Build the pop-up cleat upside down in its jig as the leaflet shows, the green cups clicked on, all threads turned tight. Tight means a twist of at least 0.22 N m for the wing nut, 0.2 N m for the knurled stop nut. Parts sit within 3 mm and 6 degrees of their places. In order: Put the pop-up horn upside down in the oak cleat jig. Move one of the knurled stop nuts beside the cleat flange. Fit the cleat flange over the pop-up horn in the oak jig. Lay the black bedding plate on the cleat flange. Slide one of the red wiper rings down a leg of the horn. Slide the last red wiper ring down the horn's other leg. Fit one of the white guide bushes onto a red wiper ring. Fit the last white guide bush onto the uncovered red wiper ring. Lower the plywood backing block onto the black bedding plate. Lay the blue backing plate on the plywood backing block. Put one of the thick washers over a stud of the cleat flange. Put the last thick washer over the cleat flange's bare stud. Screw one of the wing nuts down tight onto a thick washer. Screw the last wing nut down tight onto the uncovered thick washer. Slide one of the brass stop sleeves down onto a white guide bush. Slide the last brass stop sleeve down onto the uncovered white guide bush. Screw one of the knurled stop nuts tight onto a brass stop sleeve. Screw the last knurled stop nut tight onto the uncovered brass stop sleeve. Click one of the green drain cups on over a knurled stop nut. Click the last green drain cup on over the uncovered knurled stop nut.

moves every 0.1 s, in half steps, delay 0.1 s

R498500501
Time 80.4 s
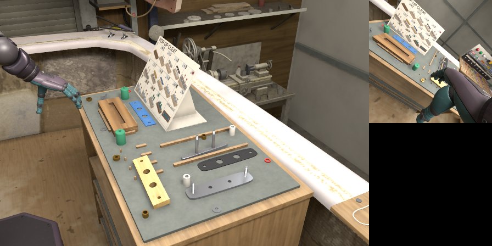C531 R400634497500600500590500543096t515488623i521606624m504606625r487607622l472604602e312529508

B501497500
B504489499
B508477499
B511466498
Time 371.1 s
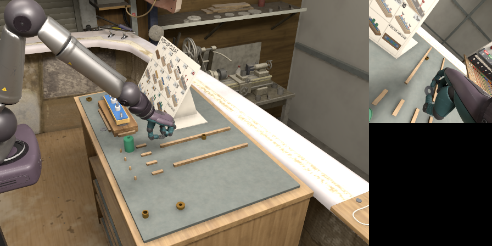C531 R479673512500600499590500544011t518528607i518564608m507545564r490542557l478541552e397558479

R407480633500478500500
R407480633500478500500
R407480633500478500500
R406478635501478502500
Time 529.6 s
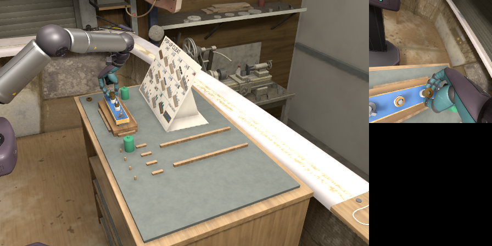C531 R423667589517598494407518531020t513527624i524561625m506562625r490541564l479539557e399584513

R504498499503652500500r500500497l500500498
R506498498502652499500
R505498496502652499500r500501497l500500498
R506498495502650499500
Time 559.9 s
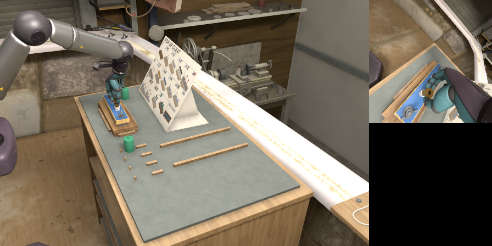C531 R431666572510598485442518580021t515527624i524562625m507563625r490540564l478539558e389571501

R505498496502652499500m500494498l500500498
R504498495502650499500t502509498r500500497l500500498
R504498495502644499500i499494498r500500497l500500498
R502498493502638499500
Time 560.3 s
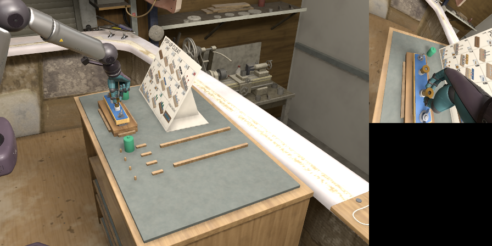C531 R431666572494598482529518594020t514528624i524562625m506563625r491540560l479540555e375562505

R501498494502634499500r500501498l500501498e389492602
R500498493499632498500
R500498493499636498500
R498498491498640497500r499501499l500501499
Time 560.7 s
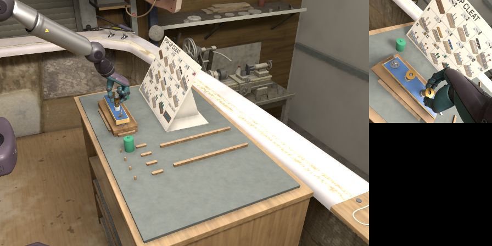C531 R431667572485598490580518557020t515528624i524562625m506563625r491541558l479541553e359559519

R498498491496646498500
R497496492496650498500
R494498492496652498500r500501499l500500499
R492498493496652498500
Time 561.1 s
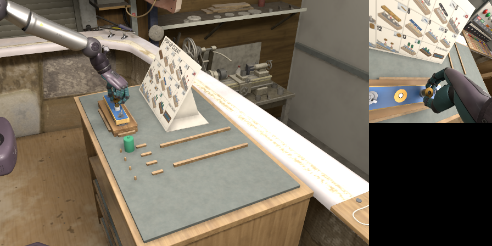C531 R432667572482598505595519476020t515528624i524562625m506563625r490541557l478542552e346566537

R492498493497652500500
R492498496497652500500
R492498496500650500500
R492498499500650500500
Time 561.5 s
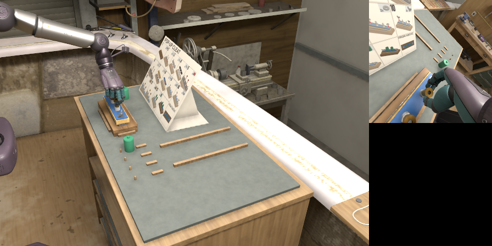C531 R431666572492598516547518413020t515528624i524562625m506563625r490542556l478542551e345578551

R492498499500640500500
R493498498500620503500
R494498499500588503500
R496498498500552503500
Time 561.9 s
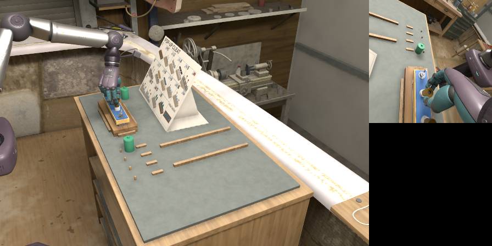C531 R431667572505598517474517405020t515528624i524562625m506563625r490542556l478542551e354588557

hold
hold
hold
hold
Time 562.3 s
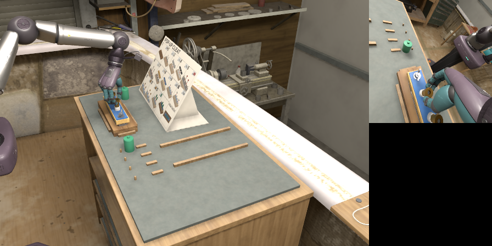C531 R431667572508599515453517414020t516528624i524562625m506563625r490542556l478542551e358590557

R499498498502496499500t500507499i499495499m500496499r500501500
R499498498502490499500t500503500i500498500m500498500
R499498498502480499500t500499500i500501500m500501500r500499500
R499498498500468500500t500497500i500503500m500503500r500499500
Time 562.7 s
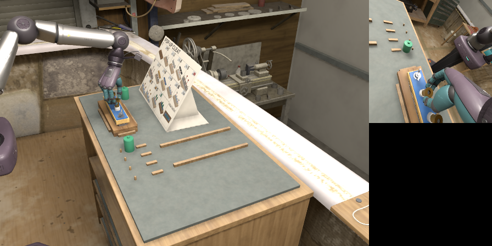C531 R431666572508599515454517413021t516527624i525563626m506564626r490543556l478542551e358590557

R500498497500446500500m500503499
R502498496500422500500t500498500
R504498495500392500500t500501500
R505498496500368500500t500501500i500502500m500502501r500500501l500500501
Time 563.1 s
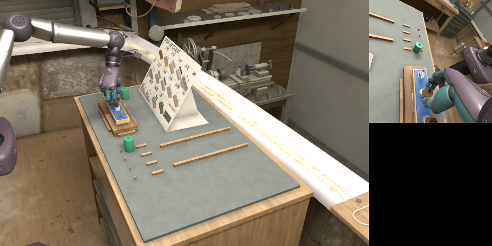C531 R431667572503598517482517403026t516525624i524566626m506567625r490542556l478542551e354588557

R503498498500350500500r500500503l500499503
R503498500500342500500t499499500i499502500m500502500r500499504l501497504
R503498500499340498500r500499507l501498505
R501498502500340497500r500499505
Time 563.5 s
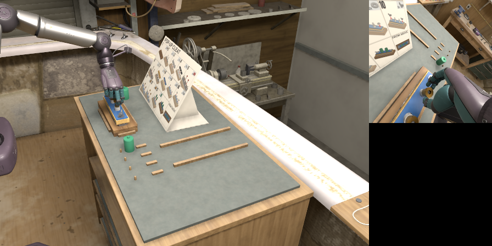C531 R431667572489598514556518419028t515525624i524568626m506569625r490541560l478539554e346578551

R501498502500340497500i500501500r500499504l500500503
R498498501502340499500r500500502
R498498501502346499500r500500502l500500502
R498496501503356498500
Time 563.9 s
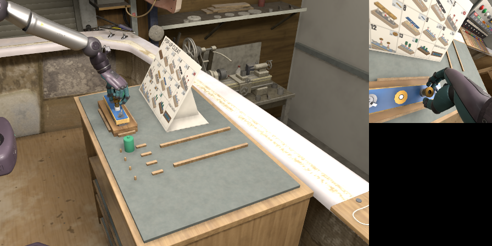C531 R431667572481598503596519480029t515525624i524569626m506569625r490540565l478539558e347566536

R498494501503364498500
R498494501503368498500
R498494501503368498500
R498494501503366498500
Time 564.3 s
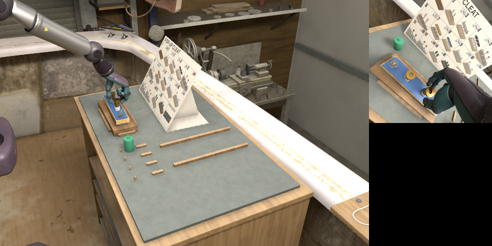C531 R431667572484598489583519552029t515525624i524569626m506569625r490540566l478539559e359560518

R497494500504360499500e604524418
R497494500504354502500
R496494498504346502500
R496494498504342502500
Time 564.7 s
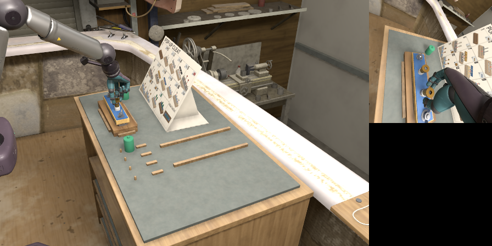C531 R431667572496598481525519595029t515525624i524569626m506569625r490540566l478539559e375562505

R495494496504340502500
R495496494502340503500
R497498492502344503500
R498498491501364504500
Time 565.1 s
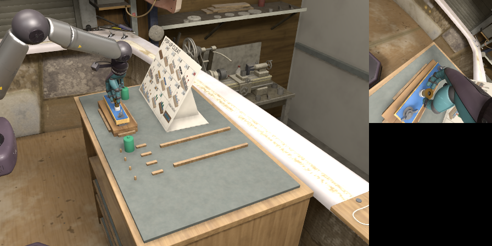C531 R431666572513598486436518575030t515524624i524569626m506569625r490540566l478539559e390571502

R498498494500390503500
R498498494498428501500
hold
hold
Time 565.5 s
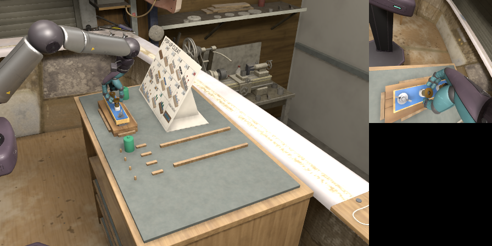C531 R431666572517598495406517528030t515524624i524569626m506569625r490540566l478539559e397580506

hold
hold
hold
Rt500505500i500494500m500495500
R500498497500502500500
